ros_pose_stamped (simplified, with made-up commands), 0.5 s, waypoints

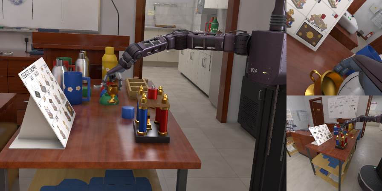R 606 -444 884, 0 0 -100, 82 -58 0, 52, tips 13 6 105, 20 71 106, 5 70 105, -9 35 47, -18 35 43. Base. Camera 1275 1042 1245, -48 -85 -23, -88 48 5
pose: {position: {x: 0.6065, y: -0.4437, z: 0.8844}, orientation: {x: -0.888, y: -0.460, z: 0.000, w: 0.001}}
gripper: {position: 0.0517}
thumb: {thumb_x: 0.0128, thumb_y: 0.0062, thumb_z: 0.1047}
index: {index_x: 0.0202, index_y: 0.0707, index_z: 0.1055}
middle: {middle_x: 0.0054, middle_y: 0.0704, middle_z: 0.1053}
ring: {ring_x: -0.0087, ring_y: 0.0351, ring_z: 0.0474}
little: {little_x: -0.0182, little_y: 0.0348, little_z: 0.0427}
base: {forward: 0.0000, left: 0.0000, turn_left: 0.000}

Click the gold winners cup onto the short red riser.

pose: {position: {x: 0.6074, y: -0.4439, z: 0.8836}, orientation: {x: -0.890, y: -0.456, z: 0.000, w: -0.001}}
gripper: {position: 0.0373}
thumb: {thumb_x: 0.0137, thumb_y: 0.0221, thumb_z: 0.1037}
index: {index_x: 0.0188, index_y: 0.0636, index_z: 0.1047}
middle: {middle_x: 0.0053, middle_y: 0.0613, middle_z: 0.1039}
ring: {ring_x: -0.0089, ring_y: 0.0353, ring_z: 0.0473}
little: {little_x: -0.0176, little_y: 0.0340, little_z: 0.0433}
base: {forward: 0.0397, left: 0.1409, turn_left: -0.235}
